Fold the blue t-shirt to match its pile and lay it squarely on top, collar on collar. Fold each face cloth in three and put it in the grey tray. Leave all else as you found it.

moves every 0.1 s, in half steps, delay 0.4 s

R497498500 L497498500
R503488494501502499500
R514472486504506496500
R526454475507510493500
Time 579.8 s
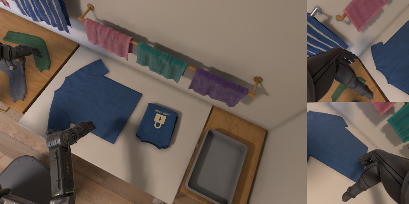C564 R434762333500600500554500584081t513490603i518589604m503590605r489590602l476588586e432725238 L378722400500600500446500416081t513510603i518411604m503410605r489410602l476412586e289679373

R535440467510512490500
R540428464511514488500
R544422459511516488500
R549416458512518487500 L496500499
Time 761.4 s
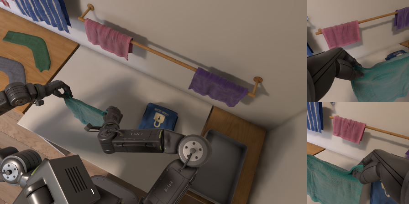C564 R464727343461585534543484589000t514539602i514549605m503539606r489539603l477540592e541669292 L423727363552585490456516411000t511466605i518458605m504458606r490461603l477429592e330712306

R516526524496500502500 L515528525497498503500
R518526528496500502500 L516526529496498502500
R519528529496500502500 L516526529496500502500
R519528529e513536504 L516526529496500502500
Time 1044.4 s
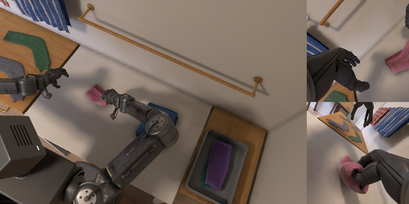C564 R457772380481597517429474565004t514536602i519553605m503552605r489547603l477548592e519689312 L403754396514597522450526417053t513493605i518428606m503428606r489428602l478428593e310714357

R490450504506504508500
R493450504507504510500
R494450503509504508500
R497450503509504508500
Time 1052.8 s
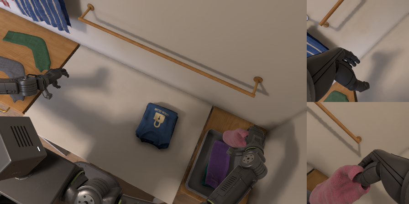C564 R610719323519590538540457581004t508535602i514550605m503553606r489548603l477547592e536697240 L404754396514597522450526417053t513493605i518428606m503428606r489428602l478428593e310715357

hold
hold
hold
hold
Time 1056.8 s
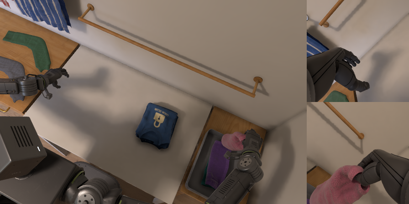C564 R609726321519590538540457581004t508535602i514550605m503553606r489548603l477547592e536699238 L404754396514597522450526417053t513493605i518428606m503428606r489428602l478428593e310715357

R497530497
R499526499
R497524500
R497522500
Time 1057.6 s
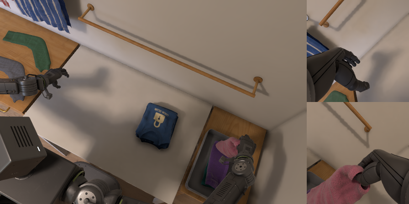C564 R609739319519591537540458582004t508535602i514550605m503553606r489548603l477547592e535701237 L404754396514597522450526417053t513493605i518428606m503428605r489428602l478428593e310715357

R493516487
R491516486
R490516485
R490516482499500501500
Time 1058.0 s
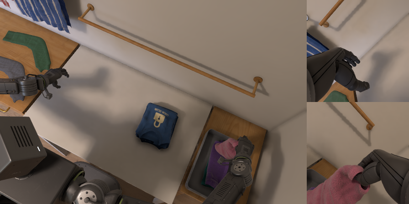C564 R609743319519591537540458582004t508535602i514550605m503553606r489548603l477547592e536702237 L404754396514597522450526417053t513493605i518428606m503428606r489428602l478428593e310715357

R487516479
R485516475497500503500
R484516473
R482516469
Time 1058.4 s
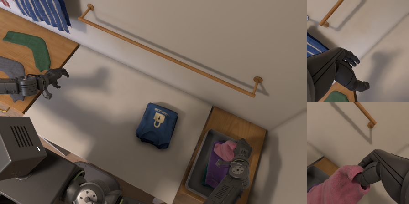C564 R608746317519591537540458581004t508535602i514550605m503553606r489548603l477547592e535702236 L404754396514597522450526417053t513493605i518428606m503428605r489428602l478428593e310715357

R482518466497500500500
R481518465496500502500
R481518465
R482518466497500503500e485512475
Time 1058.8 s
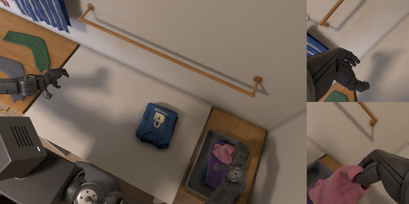C564 R606750313518591536540460582004t508535602i514550605m503553606r489548603l477547592e534703232 L404754396514597522450526417053t513493605i518428606m503428605r489428602l478428593e310715357

R481520468497500503500e488512478
R482522469496500502500e485514478
R484522471494500503500e490508482
R484524471494500503500
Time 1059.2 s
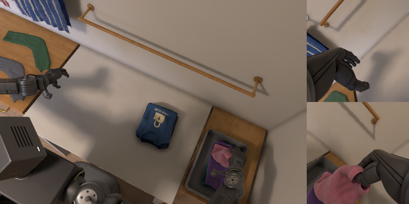C564 R603753307518592535541461583004t508535602i514550605m503553606r489548603l477547592e531704227 L404754396514597522450526417053t513493605i518428606m503428606r489428602l478428593e310715357

R484526471494500503500
R484526471494500503500
R484526471494500503500
R484528471493500504500
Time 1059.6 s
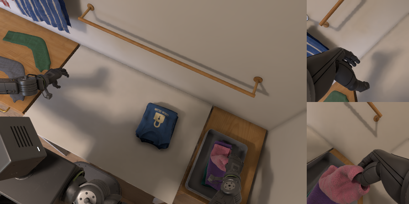C564 R601757302516593532541464584004t508535602i514550605m504553606r489548603l477547592e529707223 L404754396514597522450526417053t513493605i518428606m503428606r489428602l478428593e310715357

R484528471493500502500
R485528472493500502500
R485526475494500503500
R487526476494500503500
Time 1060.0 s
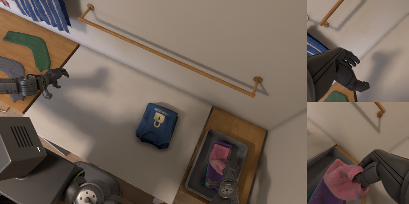C564 R598762297515595529542467585004t508535602i514550605m504553606r489548603l477547592e527707220 L404754396514597522450526417053t513493605i518428606m503428606r489428602l478428593e310715357

R488524478494500503500
R490524482493500504500
R491522483493500504500
R491522486492500503500
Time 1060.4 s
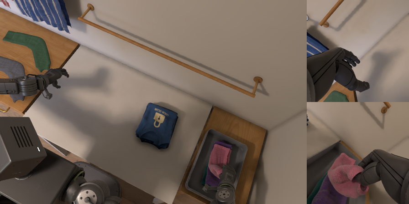C564 R596767292513596526542471586004t508535602i514550605m504553606r489548603l477547592e526708218 L404754396514597522450526417053t513493605i518428606m503428606r489428602l478428593e310715357

R491520486493500502500
R493520487493500502500
R494518489494500503500
R494512492
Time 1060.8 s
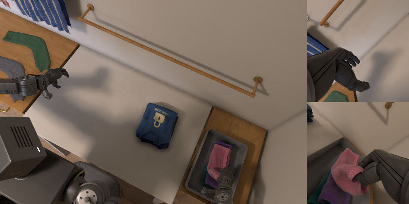C564 R594772288511597522543476587004t508535602i514550605m504553606r489548603l477547592e525708218 L404754396514597522450526417053t513493605i518428606m503428606r489428602l478428593e310715357

R496506496
hold
hold
hold
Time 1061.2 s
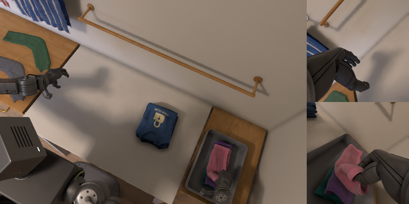C564 R593776286509598518543480588004t508535603i514550605m504553606r489548603l477547592e526708218 L404754396514597522450526417053t513493605i518428606m503428605r489428602l478428593e310715357

hold
hold
R497496500
R496496502
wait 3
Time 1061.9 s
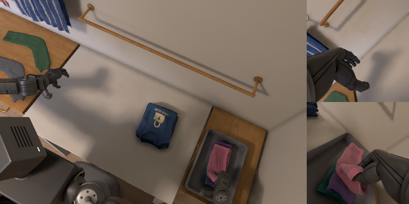C564 R593777286509598517543481588004t508535603i514550605m504553606r489548603l477547592e526708218 L404754396514597522450526417053t513493605i518428606m503428606r489428602l478428593e310715357

R497500497
R497502494499500501500
R496504490496500502500
R494504489
R494506489496500502500
R494506489497500503500
